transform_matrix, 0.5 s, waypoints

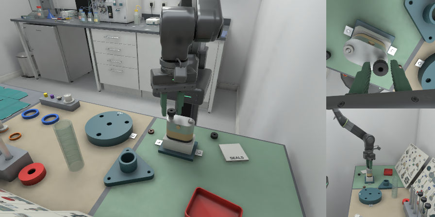R 513 78 988, 0 0 -100, 51 -86 0, 32. Base. Camera 940 200 1279, -80 -27 -54, -34 94 2
matrix: 0.861 0.509 0.002 0.513 0.509 -0.861 0.000 0.078 0.001 0.001 -1.000 0.988; gripper: 0.032
base: 0.000 0.000 0.000

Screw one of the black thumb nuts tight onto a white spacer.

matrix: -0.005 1.000 -0.002 0.513 1.000 0.005 0.001 0.078 0.001 -0.002 -1.000 0.987
